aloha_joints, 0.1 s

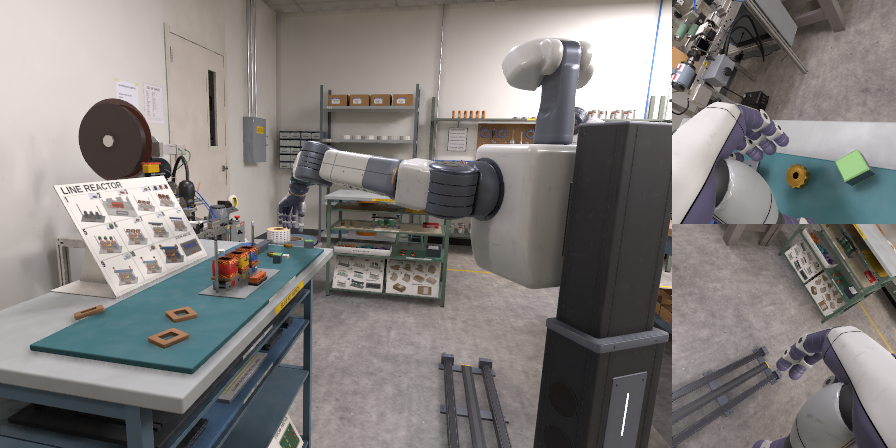R joints 101 81 -68 118 84 -88 37, 469 -368 1125, 0 -1 -100, 100 0 0, 66, tips 15 6 125, 24 87 126, 6 87 126, -9 40 66, -21 39 60. L joints 99 36 -112 50 92 -47 26, 775 369 952, 0 -1 -100, -99 -14 0, 70, tips 15 -4 125, 21 -90 125, 4 -90 125, -12 -90 122, -28 -91 109. Torso joints 649. Base. Camera -637 689 1223, 93 -31 -18, -31 -95 2
[1.726, 0.633, -1.958, 0.865, 1.600, -0.828, 0.448, 0.73, 0.015, -0.004, 0.125, 0.021, -0.090, 0.125, 0.004, -0.090, 0.125, -0.012, -0.090, 0.122, -0.028, -0.091, 0.109, 1.754, 1.408, -1.195, 2.065, 1.459, -1.535, 0.643, 0.69, 0.015, 0.006, 0.125, 0.024, 0.087, 0.126, 0.006, 0.087, 0.126, -0.009, 0.040, 0.066, -0.021, 0.039, 0.060, 0.649, 0.000, 0.000, 0.000]

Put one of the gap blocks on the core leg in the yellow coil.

[1.719, 0.593, -1.969, 0.908, 1.599, -0.804, 0.445, 0.73, 0.015, -0.004, 0.125, 0.021, -0.089, 0.125, 0.004, -0.090, 0.125, -0.012, -0.090, 0.121, -0.028, -0.091, 0.109, 1.752, 1.408, -1.196, 2.066, 1.458, -1.533, 0.644, 0.69, 0.015, 0.006, 0.125, 0.024, 0.088, 0.126, 0.006, 0.087, 0.126, -0.010, 0.040, 0.065, -0.021, 0.039, 0.059, 0.650, 0.000, 0.000, 0.000]
